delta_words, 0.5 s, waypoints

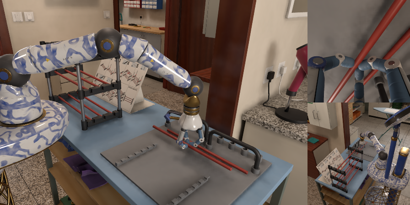R 149 531 797, 1 100 0, 74 -1 68, 5, tips 0 -17 132, 5 4 132, -6 4 132. Base. Camera 1366, 1 40 92, 100 -2 0

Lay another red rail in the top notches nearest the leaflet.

R left 37 up 128 away 59 tipaway 0 close 2t500515490i483489483m517489483
